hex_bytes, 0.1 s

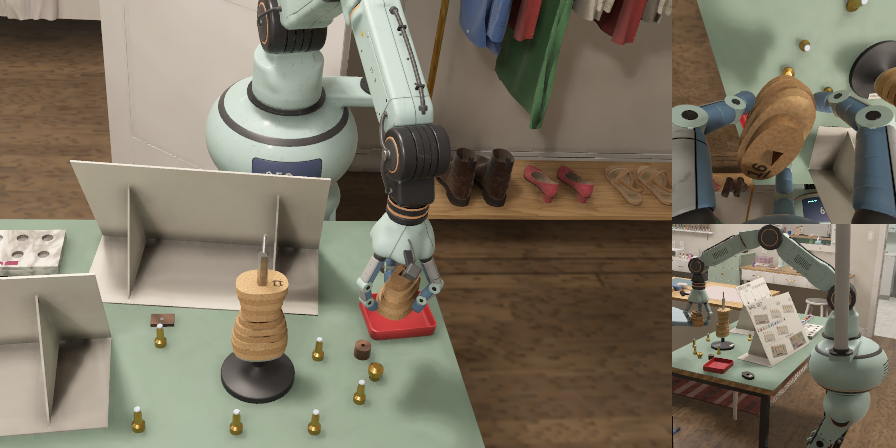R 163 808 948, 1 100 -1, -90 1 44, 61, tips 0 -39 147, 33 19 146, -34 19 146. Base. Camera 991, 5 58 81, 100 -9 0

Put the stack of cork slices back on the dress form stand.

84888472C7EA80D8E7AC7800800800800800800800800800800800800
